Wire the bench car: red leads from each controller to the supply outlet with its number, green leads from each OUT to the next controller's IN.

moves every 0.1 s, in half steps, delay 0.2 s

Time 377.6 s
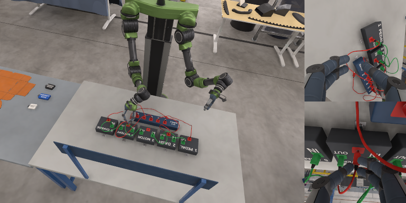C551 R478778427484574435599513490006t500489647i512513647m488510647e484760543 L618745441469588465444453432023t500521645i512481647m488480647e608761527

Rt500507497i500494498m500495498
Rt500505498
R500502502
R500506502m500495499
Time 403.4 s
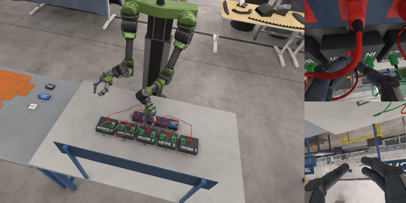C551 R426731452460534415589494455023t500479646i512520647m488519647e468768555 L517780419497575434595481474000t500509644i512495643m488495646e549762529

L502484502502502498500t500519502i500478504m500478501
L501468506t500520502i500480503m500476501
L500438512496500499500t500515501m500484501
L501416518t500506500m500493500
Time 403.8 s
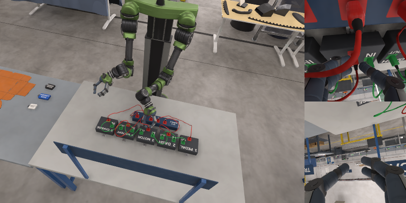C551 R426731451460534415589494455023t500479646i512520647m488519647e468768555 L517780419497576436594481473021t500520645i512481646m488482646e549762529

L500400522498500498500t500501500
L500392522498500498500
L501382525
L503372529498498502500
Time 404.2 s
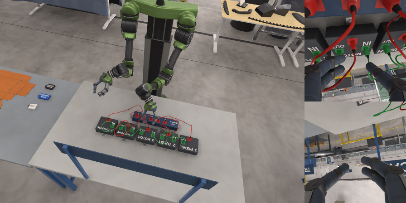C551 R426731451460534415589494455023t500479646i512520647m488519647e468768555 L517768421497575434594480473040t500530645i512472647m488472646e548762529

L504364533495498503500
L507360538
L510366545498500502500
L511378549502500502500
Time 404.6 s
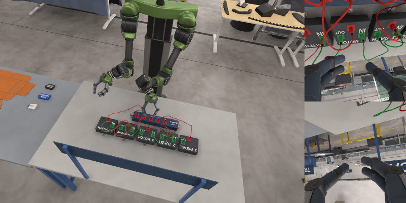C551 R426731451460534415589494455023t500479646i512520647m488519647e468768555 L517749425497574433594480474040t500529645i512472647m488472646e545758526

L510406545504502501500
L509432536504500501500
L508460524
L506480513502500500500
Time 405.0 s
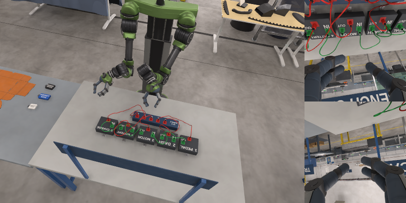C551 R426731451460534415589494455023t500479646i512520647m488519647e468768555 L518731432496575434595481473040t500529645i512472647m488472646e541754522

hold
hold
hold
hold
